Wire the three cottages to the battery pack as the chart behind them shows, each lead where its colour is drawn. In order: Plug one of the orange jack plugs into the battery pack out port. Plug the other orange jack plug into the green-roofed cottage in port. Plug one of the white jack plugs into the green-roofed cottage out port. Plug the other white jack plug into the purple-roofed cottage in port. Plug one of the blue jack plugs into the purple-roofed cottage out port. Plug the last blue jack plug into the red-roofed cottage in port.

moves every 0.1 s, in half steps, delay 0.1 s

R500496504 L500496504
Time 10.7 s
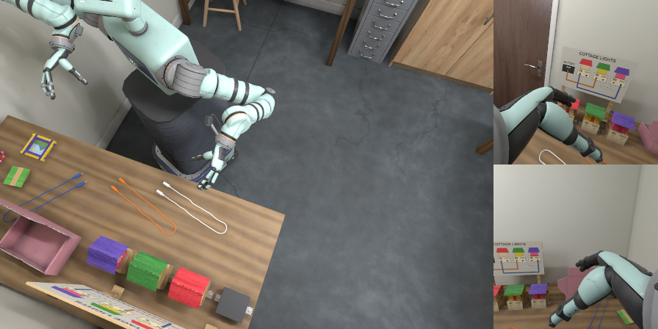C567 R368695392541563434431474432081t513490603i518589604m503590605e304668476 L462729339419551471471508595081t513510603i518411604m503411605e519756425

Lm500501500
Li498500500m500516499
Li496500500m500537488
Li496500500m501547468
Li497500500m502536463
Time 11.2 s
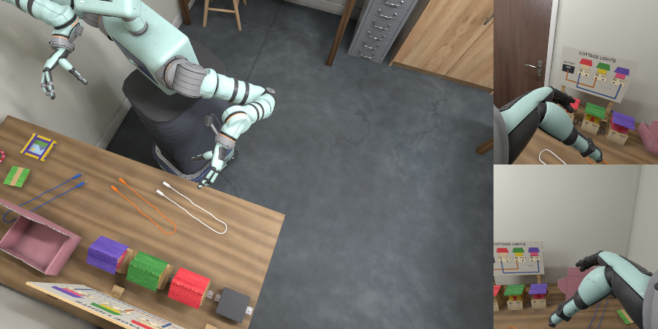C567 R368695392541563434431474432081t513490603i518589604m503590605e304668476 L462729339419551471471508595073t513510603i515411604m503438599e519756425

Lm501516473
Lm501504488
Lm500501494
Lm500500496
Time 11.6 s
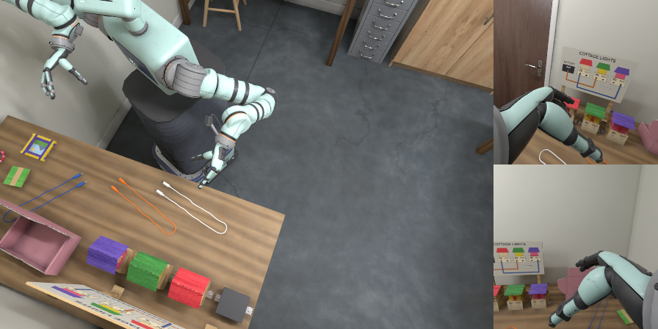C567 R368695392541563434431474432081t513490603i518589604m503590605e304668476 L462729339419551471471508595061t513510603i513411604m505463566e519756425

L498502502500502500500t500494501i500505501m500500497
L492510499500504498500t500491500i499510498
L483528494500508498500t500488495i500512494
L471546490500514496500t500487488i500513487
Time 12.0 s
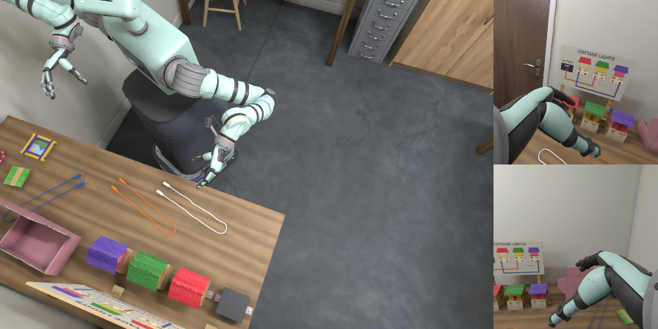C567 R368695392541563434431474432081t513490603i518589604m503590605e304668476 L461731339419552473473508596049t513503604i513420604m505463563e518756424

L462560485501518494500t500489488i500511489
L458570483503520494500t500489491i500510493e471546476
L456576485503520494500t501489496i501510498e465546476
L454576484503522494500t500494498i500501499e467540476
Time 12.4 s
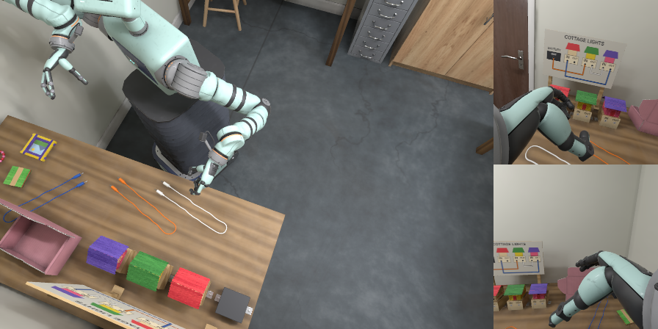C567 R368695392541563434431474432081t513490603i518589604m503590605e304668476 L452747335418555486487507599027t513489592i513434592m505463563e513765420

L454576484503522492500t500493498i501507498m500500499e469534474
L454576482503522492500t500500499i500503500m500501500e469532474
L456570485503520494500t500499500m500501500
L462562485503518494500t501499501i500500501m500500501
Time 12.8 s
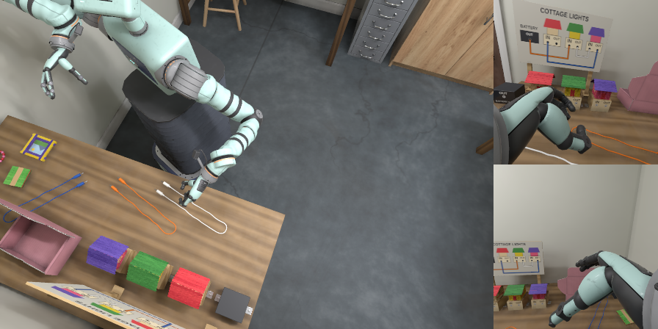C567 R368695392541563434431474432081t513490603i518589604m503590605e304668477 L441765331419559501505505600018t513482590i514441591m505464562e505774415

L471548490503514494500t500496499i501506498m500500499
L482528496500508496500t501488496i502513494m500500498
L490512499t501500500i500499500m500499500
Lt500503501i499494502m500500501
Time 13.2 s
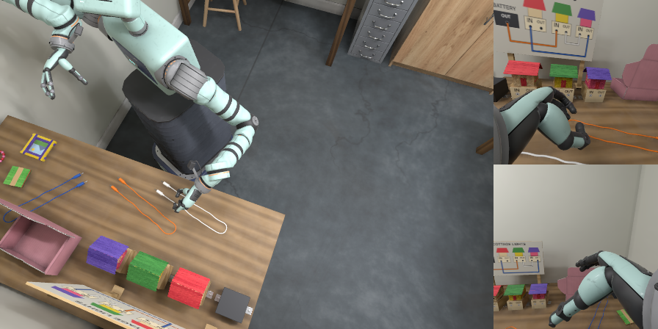C567 R368695392541563434431474432081t513490603i518589604m503590605e304668476 L436775329421561509514504599007t514476588i515448588m505464561e501777411

hold
hold
hold
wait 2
L502494504
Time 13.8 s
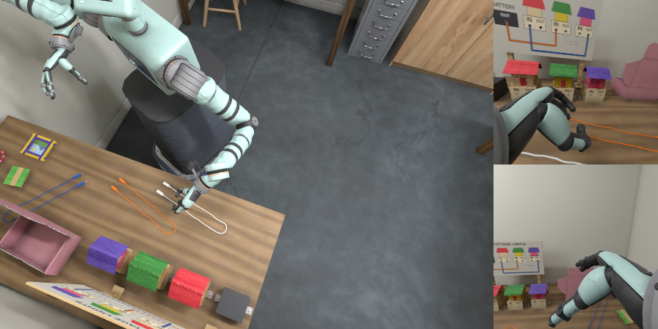C567 R368695392541563434431474432081t513490603i518589604m503590605e304668476 L435775329421561509514504599016t514481590i514440591m505464563e500778411

hold
hold
hold
B499499496
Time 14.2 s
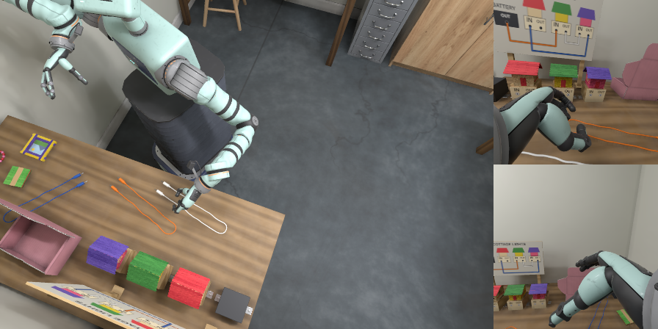C567 R368695392541563434431474432081t513490603i518589604m503590605e304668476 L436775329421561509514504599016t514481590i514440591m505464563e501778411

B497497483
B494493467
B492490453
B490489442
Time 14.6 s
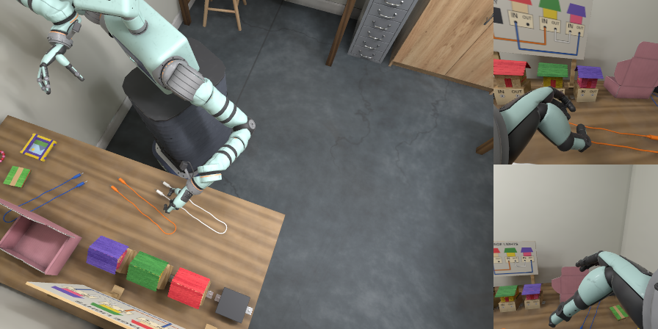C567 R363695398536563431427474437081t513490603i518589604m503590605e304668485 L425775330422561515521504598016t514481590i514440591m505464563e497778409

B488488437
B488488438
B490489444
B492491455
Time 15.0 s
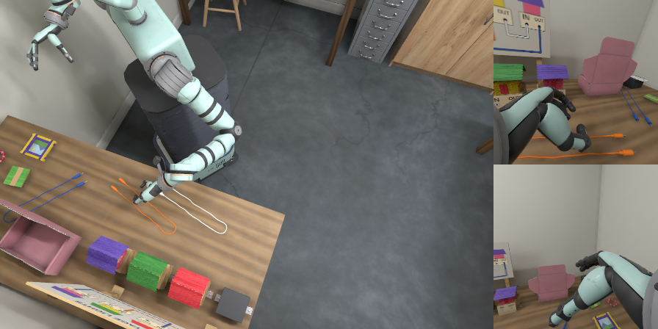C567 R350695418523562425416474453081t513490603i518589604m503590605e309668512 L399774339426561529539504592016t514481590i514440591m505464563e485778402

B495494471
B498498488
hold
hold
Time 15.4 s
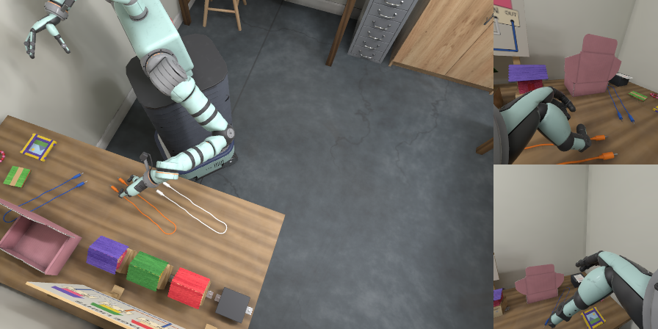C567 R346695426517562424413474459081t513490603i518589604m503590605e313668526 L389774344429561534546504589016t514481590i514440591m505464563e477778399

hold
hold
hold
hold
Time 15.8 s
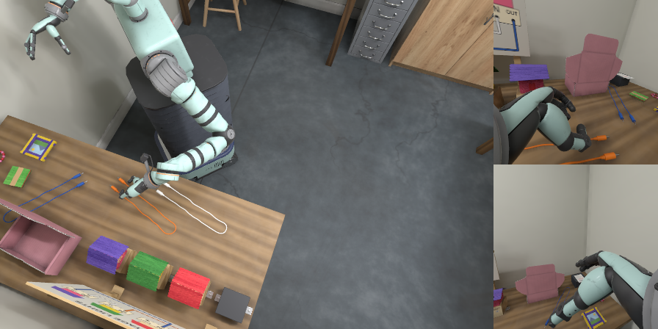C567 R346695425517563424413474459081t513490603i518589604m503590605e313668526 L389775343428561534546504589016t514481590i514440591m505464563e478778399

hold
hold
L494506501500502500500
L486520500500506498500
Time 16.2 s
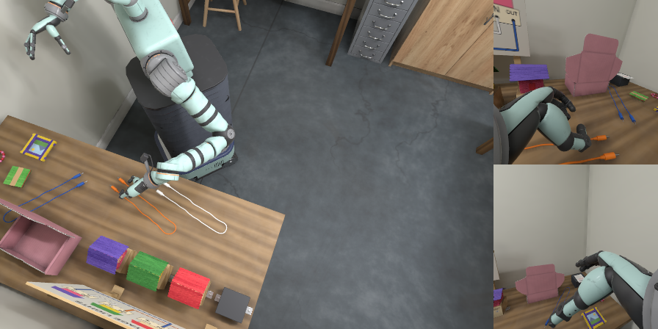C567 R346695425517563424413474459081t513490603i518589604m503590605e313668525 L389775343429561534546504589016t514481590i514440591m505464563e478778399

L474538499500512496500
L462556497500516496500
L458562497501518494500e456520481
L460560497501516494500
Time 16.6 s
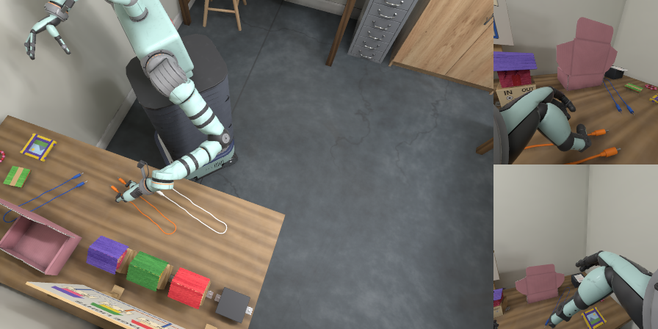C567 R346695425517563424413474459081t513490603i518589604m503590605e313668525 L382786342434562542555502584016t514481590i514440591m505464563e473780396

L472542499500512496500
L486520500
L494508501498502498500
L496502502
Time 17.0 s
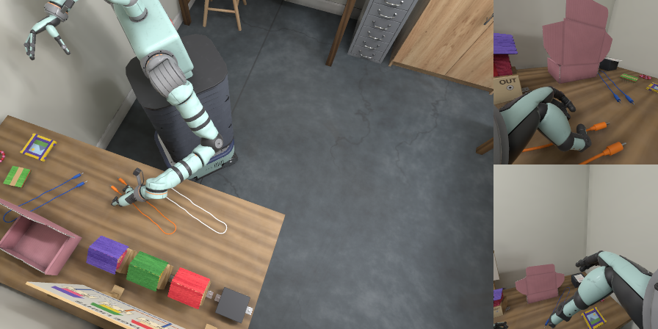C567 R346695425517563424413474459081t513490603i518589604m503590605e313668525 L377794342439564547561500579016t514481590i514440591m505464563e466783393

hold
L500498502500500500500
hold
hold
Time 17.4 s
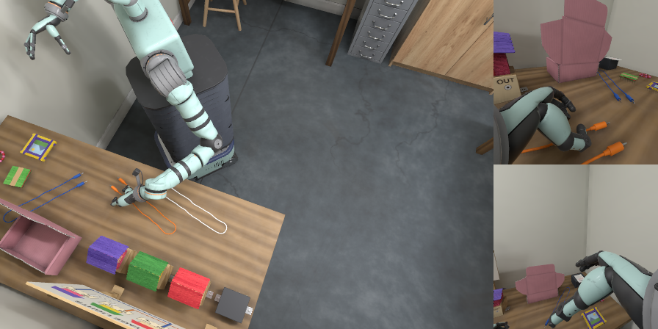C567 R346695425517563424413474459081t513490603i518589604m503590605e313668525 L376795342440564547561500579016t514481590i514440591m505464563e465783393

hold
L497500508
L488508515
L479516524
L472522531
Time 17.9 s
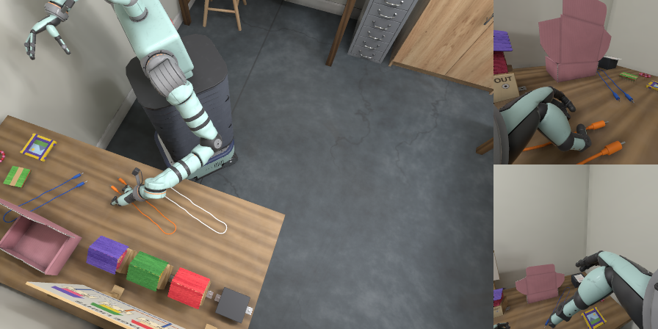C567 R346695425517563424413474459081t513490603i518589604m503590605e313668525 L375796343440564547561500579016t514481590i514440591m505464563e464784394

L477522527
L483520520
L488518513
L491516511
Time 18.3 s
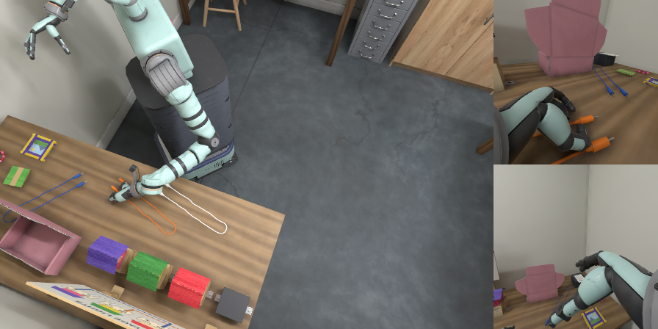C567 R346695425517563424413474459081t513490603i518589604m503590605e313668525 L370802348439564547561500579016t514481590i514440591m505464563e461787398

L493514507e486510514
L495512505
L497510506
L497508506498498500500t497497500i500503500
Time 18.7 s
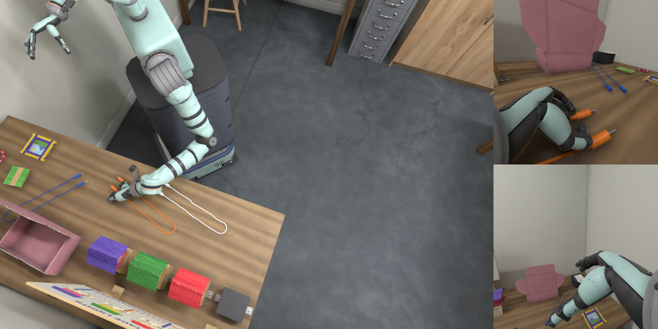C567 R346695425517563424413474459081t513490603i518589604m503590605e313668525 L368805349440564547562500579017t516481590i514440591m505464563e459788400

Lt498495500i501505500
hold
Li500505500
Lt497496500i500505500
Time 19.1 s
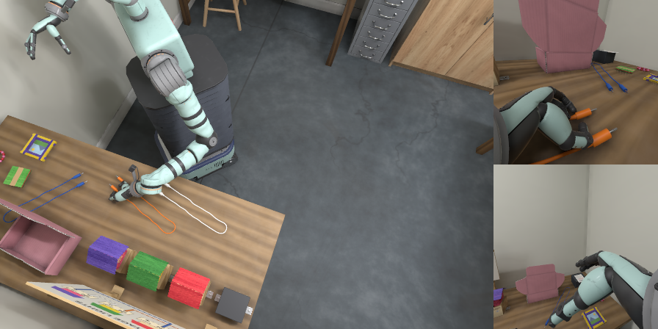C567 R346695425517563424413474459081t513490603i518589604m503590605e313668525 L369805349440564547561499579013t518480591i515444591m505464562e459788400

Lt497497500i500505500
Lt497497500i501505500
Lt497497500i500499500
Lt497497500i500498500
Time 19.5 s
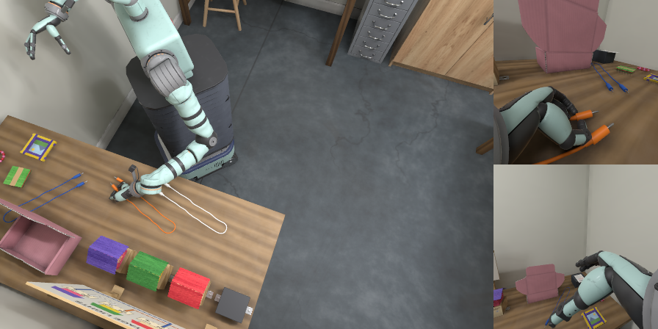C567 R346695425517563424413474459081t513490603i518589604m503590605e313668525 L368805349440564547561499579006t517475590i515449592m505464562e459788400

Lt498497500m500499501
Lt499497500
Lt499496500
hold
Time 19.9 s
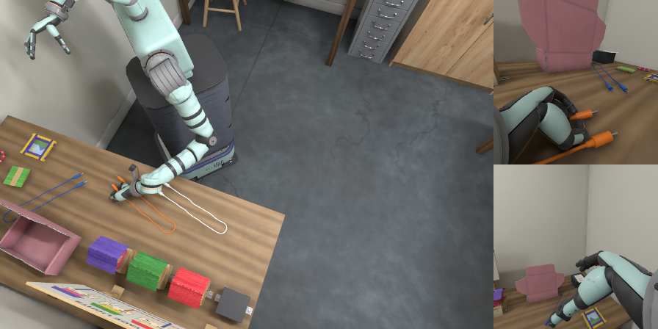C567 R346695425517563424413474459081t513490603i518589604m503590605e313668525 L368805350439565546561500579004t515472590i515448591m505464562e459789401

Lt499497500
Lt499499499i500503499
Lt500493496i501508497m500500498
Lt501488493i502513494m500500497
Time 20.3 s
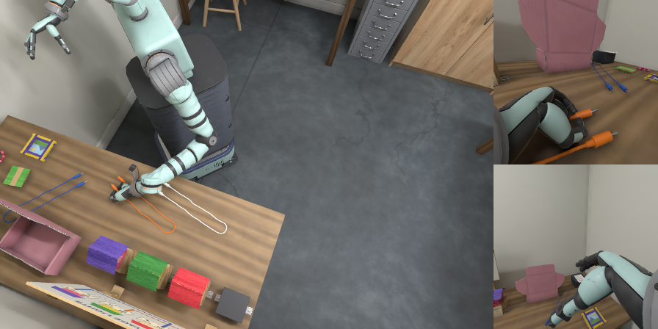C567 R346695425517563424413474459081t513490603i518589604m503590605e313668525 L368805350439565546561501579002t515470590i515448591m505463562e459789401

Lt501487493i502513493
L500500504m500500497
L502496504t501487493i501512493
L502490504i496511494m500500497
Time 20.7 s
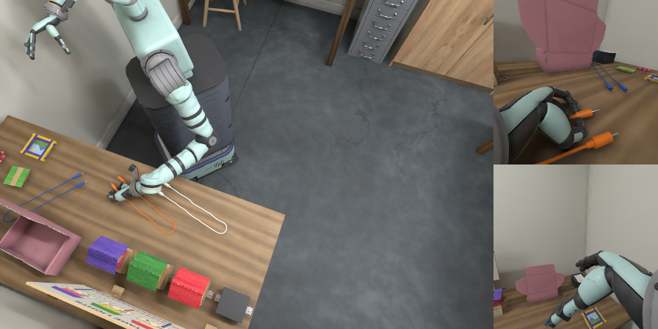C567 R346695425517563424413474459081t513490603i518589604m503590605e313668525 L368805350439565546561501579000t515470590i522451591m505463559e459789401

L502484502t503486492
L502478500t503488493m500500498
L502468502t502492496i499507497m500500498
L502460502t502494497i499505498m500500498
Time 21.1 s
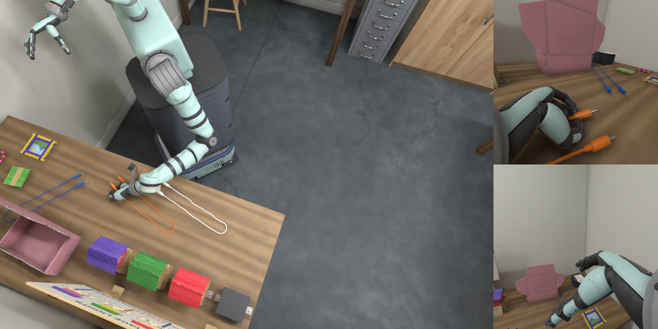C567 R346695425517563424413474459081t513490603i518589604m503590605e313668525 L368803350439565546561500579000t513469590i517451591m505463556e460788400

L500466502t502493497i500506498m500500498
L500474502t502494497m500499498
L500484502i501506497
hold
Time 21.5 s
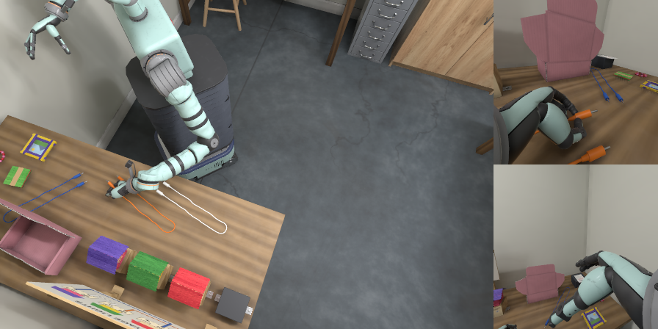C567 R346695425517563424413474459081t513490603i518589604m503590605e313668525 L368796350439564546561500579001t514470590i515450591m505463554e461786397

hold
L502496502
hold
hold
L500506502t501492496i502507496
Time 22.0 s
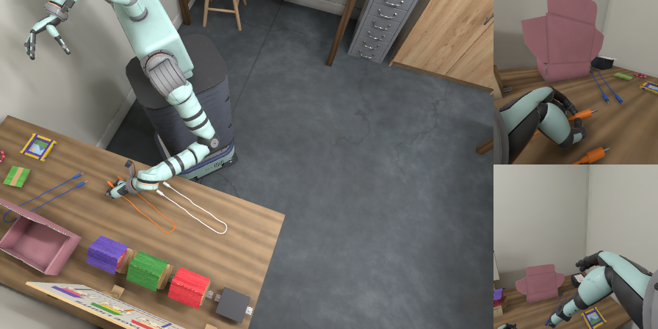C567 R346695425517563424413474459081t513490603i518589604m503590605e313668525 L368796350439564546561500579001t514470590i515451591m505462553e461786396

L500518502t501490495i502510495
L500528502e488512515
L500536502e486514518
L500530502
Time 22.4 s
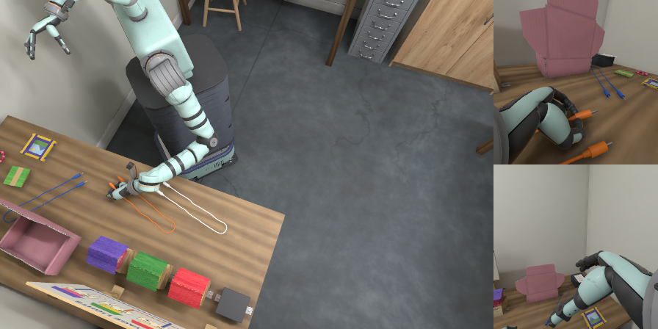C567 R346695425517563424413474459081t513490603i518589604m503590605e313668525 L368801350439564547561500579001t514470590i516451591m505462553e460787398

L502522502t501492496i501508496
L502510502t500497499i500503499
Lt500501500i500499500
Li500499500
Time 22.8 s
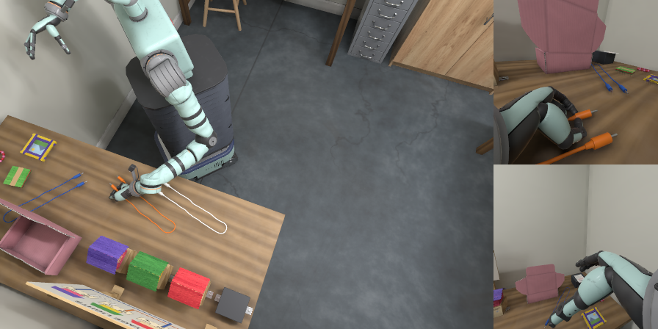C567 R346695425517563424413474459081t513490603i518589604m503590605e313668525 L368805350439564546561500579001t514470590i515450592m505462553e459789400

Lt499503500i500499499
Lt499503500i500498499
Lt499507501i500495500m500500501
Lt499512502i499490500m500501504
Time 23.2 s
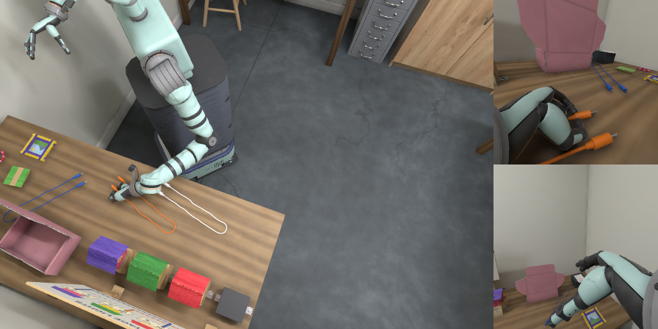C567 R346695425517563424413474459081t513490603i518589604m503590605e313668525 L368805350439564546561500579004t514471589i515448591m505462553e459789400

Lt499514502i499492500m500500505
Lt499512501i499496500m500500505
L502496502m500500506
L502488502t499502500m500501506
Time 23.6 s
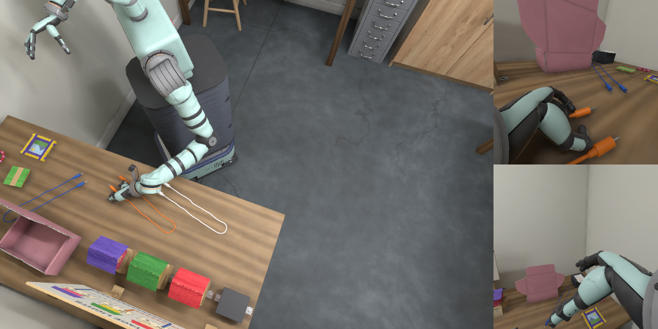C567 R346695425517563424413474459081t513490603i518589604m503590605e313668525 L368805350439564546561500579020t515484591i514440591m505462558e459789400

L504478500t500493498i501506498m500501503
L515470490t501483495i502514494m500500498
L528468481t500499500i500499501m501500500
L537470476t500502501m500500501
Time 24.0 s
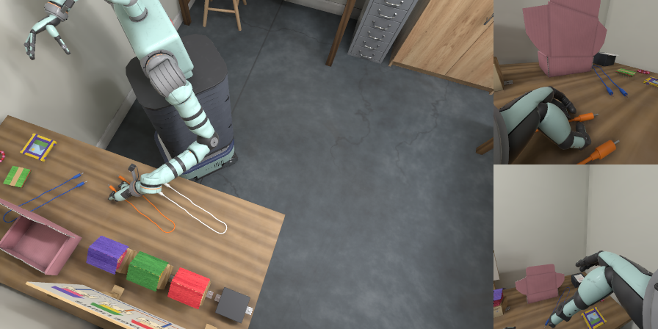C567 R346695425517563424413474459081t513490603i518589604m503590605e313668525 L370801348439565546561500579007t514476588i515448588m505463561e461787398

L537472474e518484482
L531478480
L520484486
L511490493
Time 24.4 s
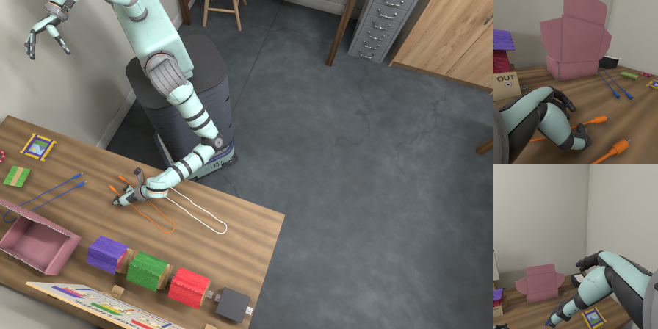C567 R346695425517563424413474459081t513490603i518589604m503590605e313668525 L377796342439564546561500579016t514480590i514440592m505463562e466784395

hold
hold
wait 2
L493500507
L482506514500502500500
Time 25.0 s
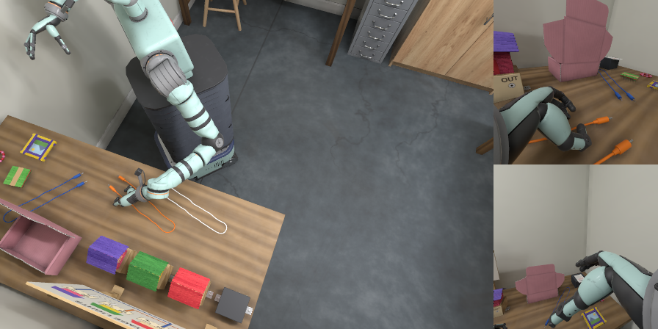C567 R346695425517563424413474459081t513490603i518589604m503590605e313668525 L378796342439564546561500579016t514481590i514440592m505463562e466783394

L469514520500504500500
L460518527500504500500
L463520526500504500500
L469518520
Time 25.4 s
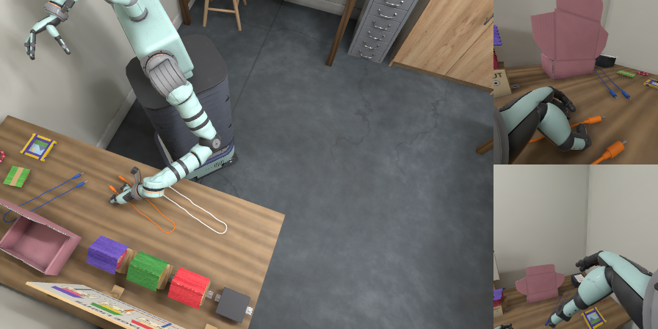C567 R346695425517563424413474459081t513490603i518589604m503590605e313668525 L372799346440564548563500578016t514481590i514440592m505463562e463785395

L480518516e478514513
L488516513e482512514
L493514509e489508511
L495512507
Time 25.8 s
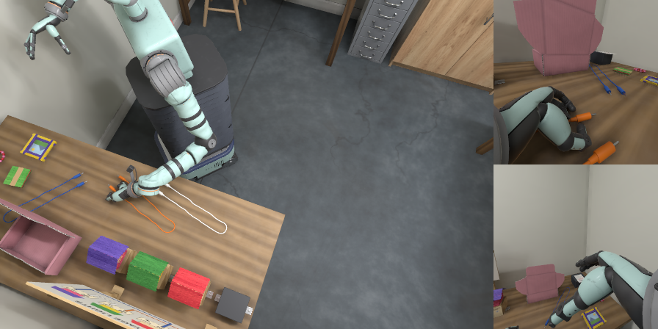C567 R346695425517563424413474459081t513490603i518589604m503590605e313668525 L367804349441564549564500577016t514481590i514440592m505463562e458788398

L497506506
L500504504
hold
Lt499501501
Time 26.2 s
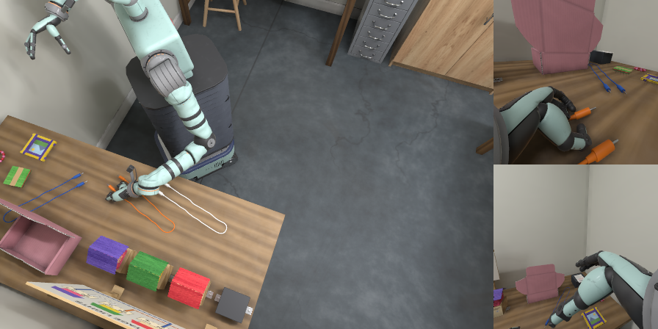C567 R346695425517563424413474459081t513490603i518589604m503590605e313668525 L366805350441564548563500577016t515481590i515440591m505463562e457789398

Li499500501
Lt499498501i499502501
Lt500495500i500505500
hold
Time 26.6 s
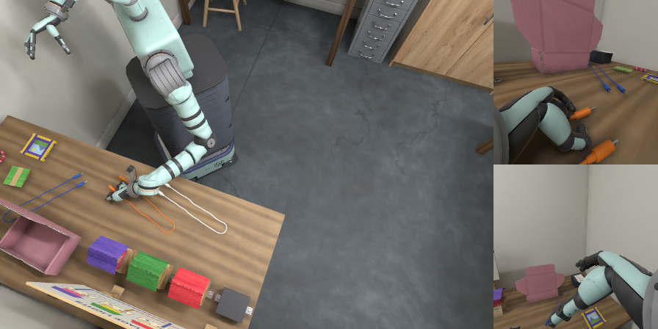C567 R346695425517563424413474459081t513490603i518589604m503590605e313668525 L366805350441564548563500577016t515481590i514441591m505464562e457789398

hold
Li500504500
Lt499498500i500504500
Li500504500
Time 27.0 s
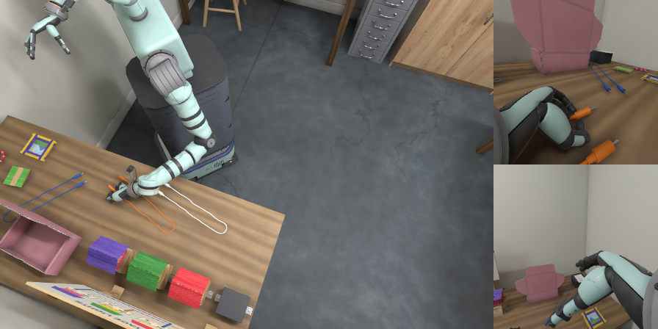C567 R346695425517563424413474459081t513490603i518589604m503590605e313668525 L366805349441564548563501577009t515476590i515445591m505464562e457789398

Lt499497500i500504500
Li500504501
Lt500497500i500499500
Lt500497500
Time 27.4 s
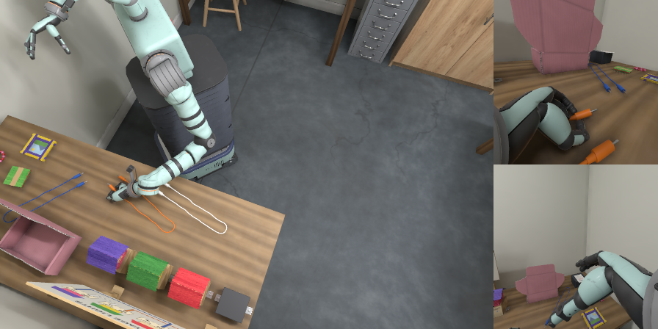C567 R346695425517563424413474459081t513490603i518589604m503590605e313668525 L366805350441564548563500577005t515474590i515448591m505464562e457789398

Li500498500
Lt499497500
Lt499497500
Lt499497500
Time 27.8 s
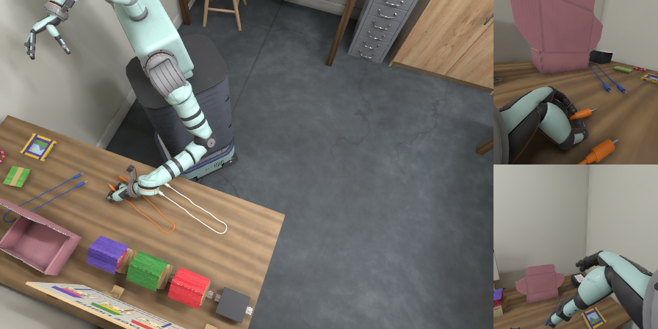C567 R346695425517563424413474459081t513490603i518589604m503590605e313668525 L366805350441564548563500577003t515471590i515447591m505464562e457789398

Lt499497500
Lt499500499i500501500
Lt500494496i501507497m500500499
Lt501489493i502512494m500500497
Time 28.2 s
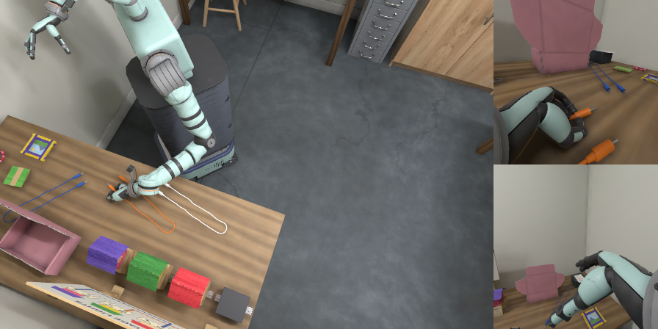C567 R346695425517563424413474459081t513490603i518589604m503590605e313668525 L366805350441564548563500577002t516470591i515447591m505463562e457789398

Lt501487493i502513494
Lm500500497
L502496504
L502490504m500500497
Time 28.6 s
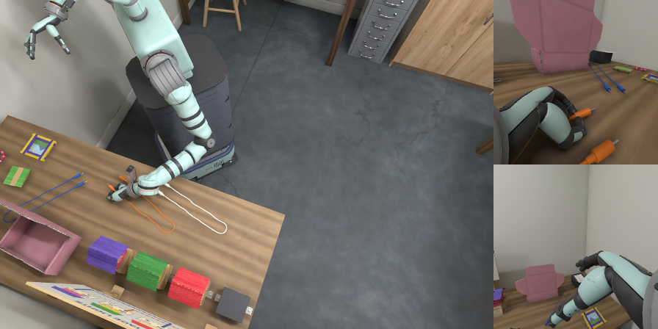C567 R346695425517563424413474459081t513490603i518589604m503590605e313668525 L366806350441565548563501577000t515468589i515450590m505463559e457789398

L502484502t501489494i502511495
L502478502t500493497i501507497m500500497
L502468502t500495498i501505498
L500460502m500500498
